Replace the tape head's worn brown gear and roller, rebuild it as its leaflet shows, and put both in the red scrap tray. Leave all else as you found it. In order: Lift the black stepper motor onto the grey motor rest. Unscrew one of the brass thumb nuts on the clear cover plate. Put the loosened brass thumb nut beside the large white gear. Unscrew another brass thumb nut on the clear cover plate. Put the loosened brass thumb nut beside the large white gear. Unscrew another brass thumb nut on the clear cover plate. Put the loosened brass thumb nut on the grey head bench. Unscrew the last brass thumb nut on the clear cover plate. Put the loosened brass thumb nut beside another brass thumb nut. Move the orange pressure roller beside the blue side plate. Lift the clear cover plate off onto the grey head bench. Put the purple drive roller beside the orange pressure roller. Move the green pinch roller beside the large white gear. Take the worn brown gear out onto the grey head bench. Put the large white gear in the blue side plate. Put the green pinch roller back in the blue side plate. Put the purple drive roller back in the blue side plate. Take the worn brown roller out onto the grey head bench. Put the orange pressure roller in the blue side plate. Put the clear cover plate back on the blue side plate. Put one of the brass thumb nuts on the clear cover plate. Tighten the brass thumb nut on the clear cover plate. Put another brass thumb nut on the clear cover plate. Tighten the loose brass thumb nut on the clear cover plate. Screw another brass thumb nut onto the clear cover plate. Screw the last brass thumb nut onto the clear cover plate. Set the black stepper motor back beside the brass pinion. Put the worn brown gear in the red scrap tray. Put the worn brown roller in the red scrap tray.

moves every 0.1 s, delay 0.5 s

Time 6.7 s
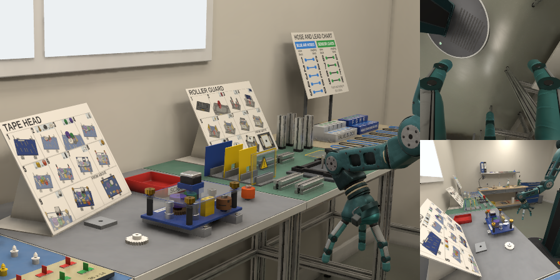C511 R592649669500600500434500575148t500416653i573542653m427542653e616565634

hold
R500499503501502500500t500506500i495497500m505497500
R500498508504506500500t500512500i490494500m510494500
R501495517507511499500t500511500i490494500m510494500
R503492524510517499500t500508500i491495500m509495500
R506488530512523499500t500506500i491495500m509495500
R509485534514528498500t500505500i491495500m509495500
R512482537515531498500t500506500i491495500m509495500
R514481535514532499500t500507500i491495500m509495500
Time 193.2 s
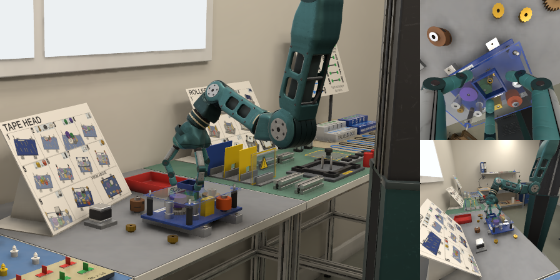C511 R486611701499600497600500490071t500455652i536521652m462522652e545565650

R491492534501509499500t500508498i490494497m510494497
R488508544501512499500t500502500i498499500m502499500
R487518548501513500500t500504500i497498500m504498500
R488522545501512500500t500501501i501501501m499500501
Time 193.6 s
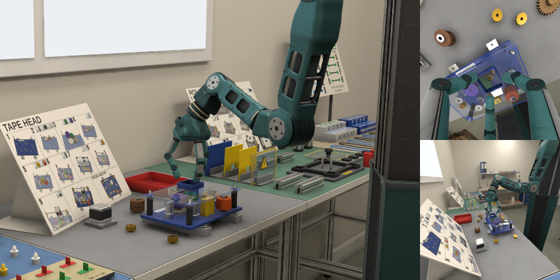C511 R485605702499600498600501490050t500466652i528516652m471517653e544565651

R490524538501511500500t500510496i487492494m513492494
R492525530502508500500t500501500i499500500m501499500
R495526521502505500500t500506498i493496497m507496497
R497527513501503500500t500512496i486492493m514492493
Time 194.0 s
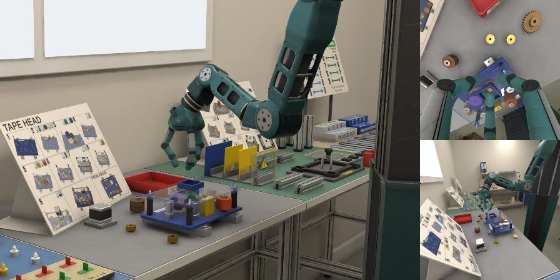C511 R481603717500600499597500477035t500473652i522512652m478513652e537562661

R498526507t500497501i505503502m496502502
R499522503t500493503
R500516501t500491504
R500509500i505503502m495503502
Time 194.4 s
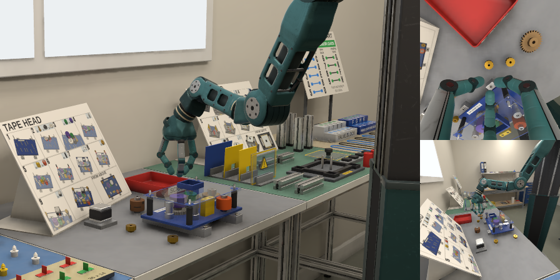C511 R476613731500600499593499464024t500478651i516510650m483510650e531556671

hold
hold
hold
R499506501
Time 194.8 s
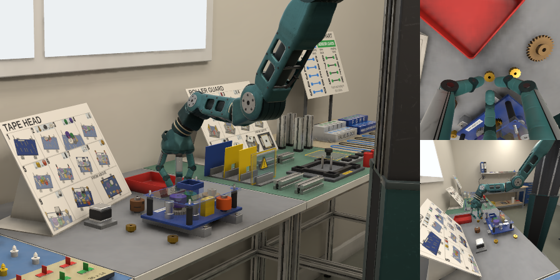C511 R475623734501600499593499462026t500477652i518511651m482510651e529554674

R499512501
R499515501
R500514500
R500510500
R500507500
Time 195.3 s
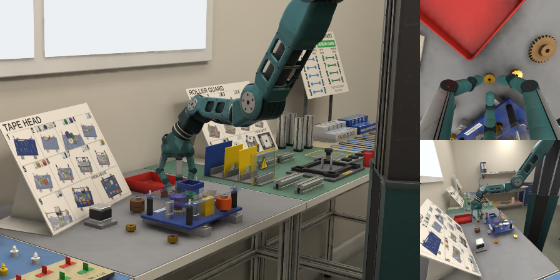C511 R475624734500600500593500463032t500476653i521512652m479512652e529553675

hold
R500501500
hold
hold
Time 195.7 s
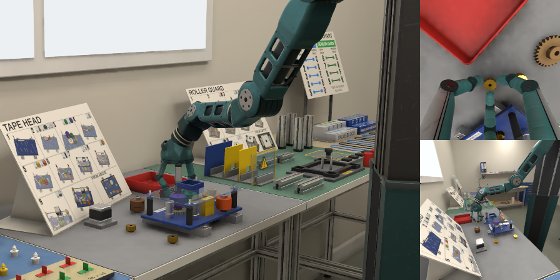C511 R475630735500600500593500463032t500476653i521512652m479512652e527552677

Rt500506500i495497500m505497500
Rt500511500i491495500m509495500
Rt500503499i496498499m504498499
Rt500506497i492495496m509495496
Rt500510494i487493493m514492492
Rt500512495i487492493m514492492
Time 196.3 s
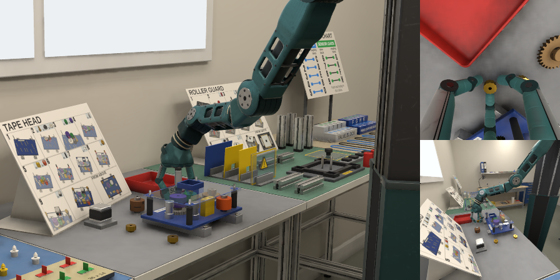C511 R475632735500600500593500463032t500476653i521512652m479512652e527551677

hold
hold
R500491499
R501481499
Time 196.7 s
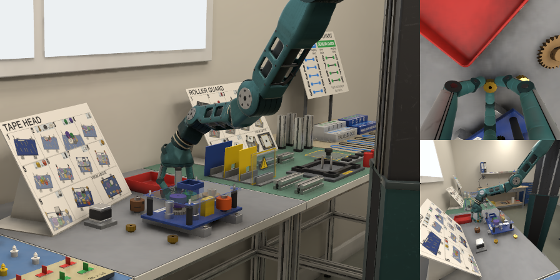C511 R475632735500600500593500463021t500481652i516509652m483510653e527551677

R503472497500499500500
R505468495500497500500
R506472493500491500500t500511494m514491492
R505479493500485500500t500512494i486492492m515491491
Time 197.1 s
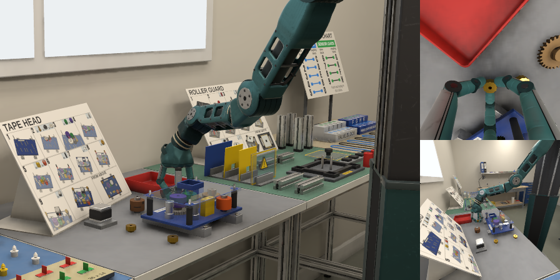C511 R475632735500600500593500463019t500482652i516509652m484509652e527551677

R506483493500482500500
R507483493500482500500
R507484492499482500500m515491492
R507484491499482499500
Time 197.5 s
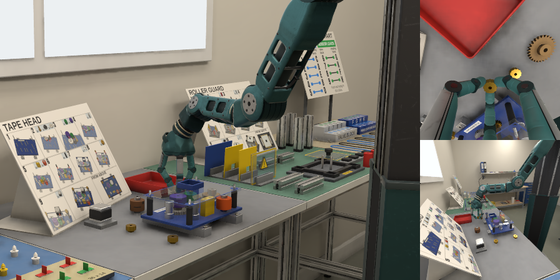C511 R476621733500600500593500464019t500482652i516509652m484509652e530555673

R508484490500482499500
R509484490500482500500
R509484490499482500500
R508484490499482500500
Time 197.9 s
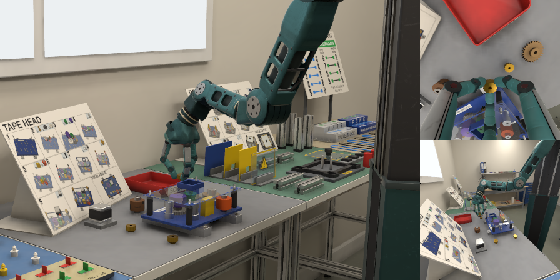C511 R479613731499600501599501487019t500482652i515509652m484509652e533556672

R508486491499482500500
R507489492499482499500
R506492493500483499500
R505495493500484500500
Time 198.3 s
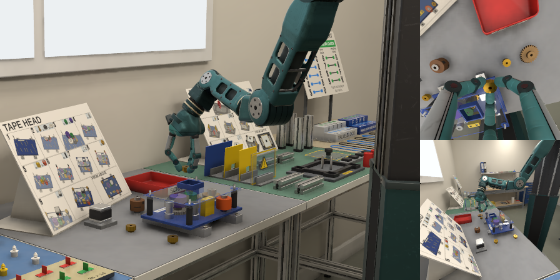C511 R482607727500600501599500513019t500482652i515509651m484509652e534556672

R505498494499487500500m515490491
R504501495499490500500m515490491
R504510496500494499500m515490491
R504517495i487491493m515490492
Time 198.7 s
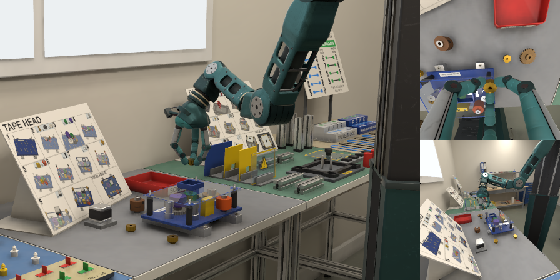C511 R486601723500600500592500539019t500482652i515509651m484509652e535556673

R502517496i487491493m515490492
R501512499i487491492m515490491
R500505500i487491492m515490491
R500501500t500508497i492494496m510492495
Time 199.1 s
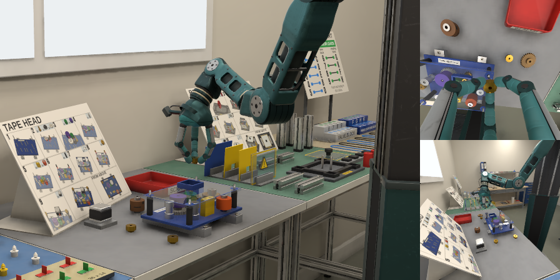C511 R488600721499600500583500556019t500482652i515509651m484509652e535556674

Ri492494496m510492495
Ri492494496m510492495
Ri491494495m510492494
Ri491494495m510492494
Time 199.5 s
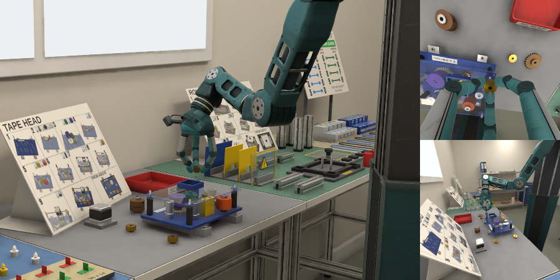C511 R489606719500600500582499558019t500482652i515509651m484509652e535557672

Ri492494495m510492494
Ri492494496m510492495
R500500500i492494496m509492495
R500503500i492494496m509492495
R500506500i491493495m510492494
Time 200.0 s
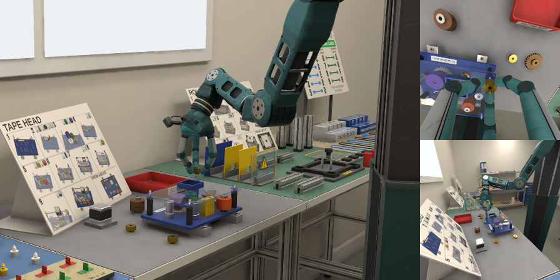C511 R489606719500600500582500558020t500482652i516509652m484509652e535557672

R500508500i491493495m510492494
R500508499i492493495m509492494
R500507499t500509496i491493496m509492495
R500507500i491493496m510491495
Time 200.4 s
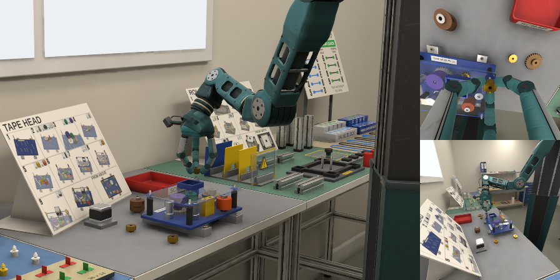C511 R489606719500600500582500558020t500482652i516509652m484509652e535557672

Ri491493496m510491495
Ri491493495m510491494
Rt500510495i490492494m512490493
Rt500511495i488491493m513489492
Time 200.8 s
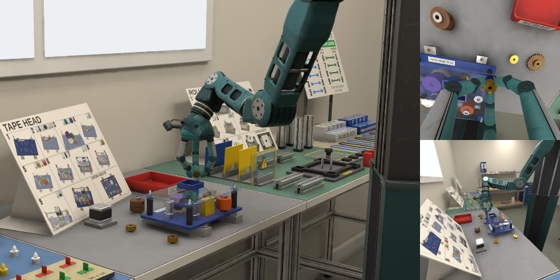C511 R489609719500600500582500558020t500482652i516509652m484509652e536557672

Rt500509496i490493495m511491494
Rt500503499i497498499m504497498
Rt500499500i501500500m499500500
Rt500499500i501501500m499501500
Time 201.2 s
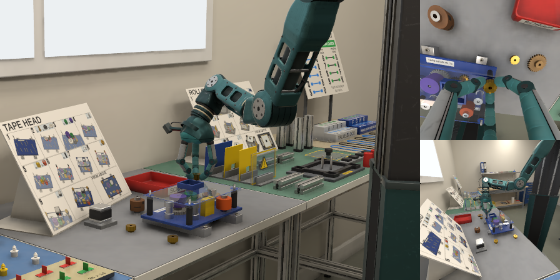C511 R489611719500600501582500558019t500482652i515509652m484509652e536557672

Rt500498500i502501500m498501500
Rt500498500i502501500m498501500
Rt500497500i503502500m497502500
Rt500497500m498501500
hold
Rm499501500
R498500499
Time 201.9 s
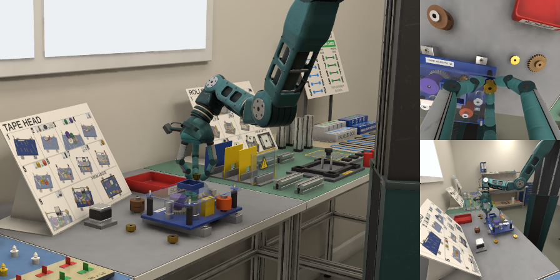C511 R489611719500600500582500558024t500479652i517510652m482510652e536557672

R490498495i501500500
R483497490
R488497489
R500499492
R511500498
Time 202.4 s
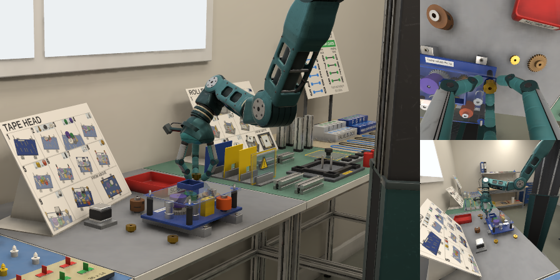C511 R489611719500600500582500558030t500476652i520512652m480512652e536557672

R517500502
R523501498
R524501492
R518501498i493496498
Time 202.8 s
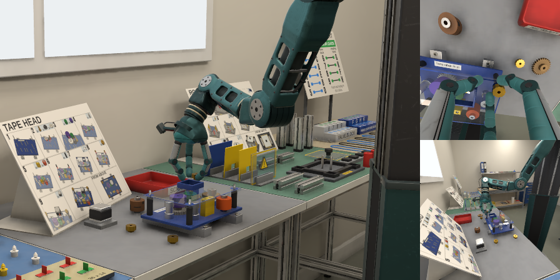C511 R484610716500600501582499558031t500476652i521512652m479512652e534557670

R509500509499500500500i492495498
R497499517i496498499
R489500517i500500501
R490500521
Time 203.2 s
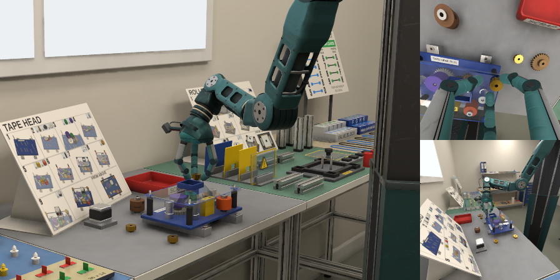C511 R490610716500600501582500558036t500476652i526515654m479512652e537559669

R495500525i501501500
R493500517
R489500504t500508498
R488500490t500504499
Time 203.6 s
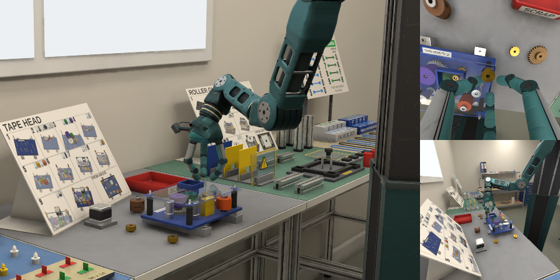C511 R494610718500600500582500558031t500476652i520511652m479512652e538558671

R490500482t500501500
R487500481t500499500
R482500482
R490500486t500499500m506496498
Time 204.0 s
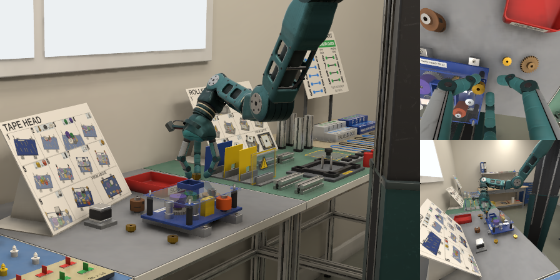C511 R490610725500600500582500558033t500473653i521512652m479512652e535554677

R504501488m508495498
R516501494m504498499
R520500500m500500501
R523500498m499501500
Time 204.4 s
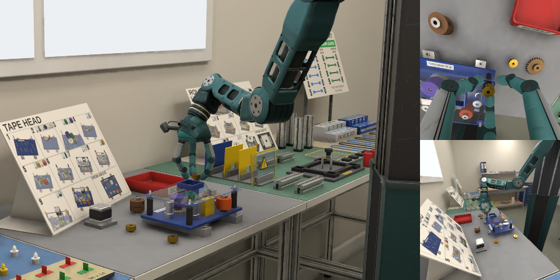C511 R486610720500600500582500558035t500477652i521512652m474515654e534556674

R523501492m499501500
R517501498i493496498
R509500509i492495498
R497499517i496498499
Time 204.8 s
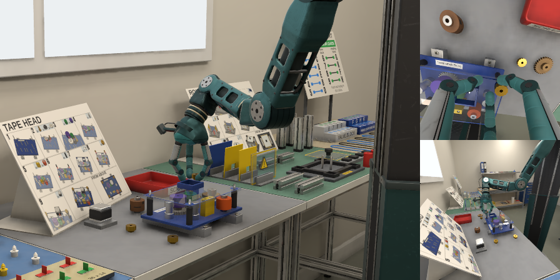C511 R486611715500600500582500558031t500476652i522512652m480511652e535558669

R490500517i499500500
R490500521i501501500
R494500525
R492500517t500507498
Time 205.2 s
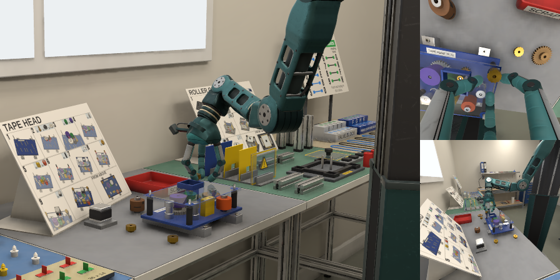C511 R494611715500600500582500558033t500476652i523514653m479512652e539560667

R488500503
R488500489
R491500483t500500501
R487500481t500499500
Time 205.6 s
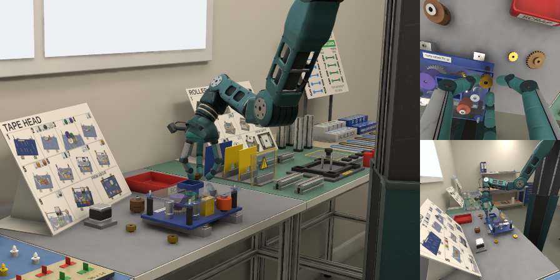C511 R491611721500600499581500558035t500470654i520512652m479512652e536556674

R482500482t500499500
R490500486m506496499
R504501488m508495498
R516501494m504498499
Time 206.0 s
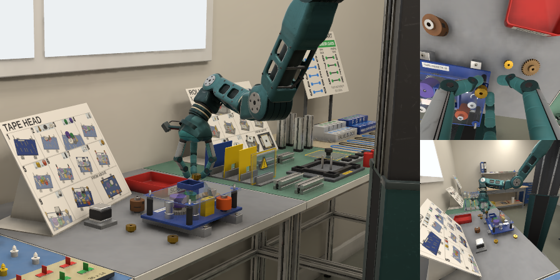C511 R487611724500600500582500558031t500477652i521512652m479512652e534554676

R520500500m500500499
R523500498m499501500
R523500491
R515500490i493496498
